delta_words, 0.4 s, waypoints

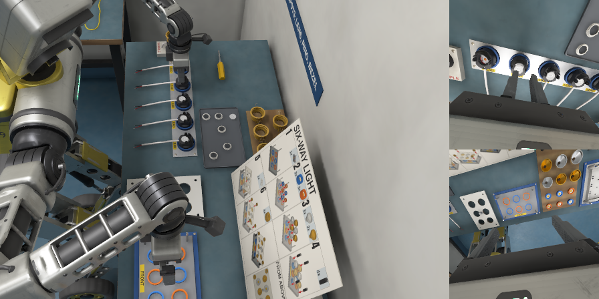R -51 770 287, 0 100 0, 11 0 -99, 110. L -68 1008 965, 0 100 0, 11 0 -99, 24. Base. Camera 1081, 6 83 56, 100 -7 0

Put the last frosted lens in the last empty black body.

R right 1 tipaway 0 L right 120 down 6 near 86 tipaway 0 open 5
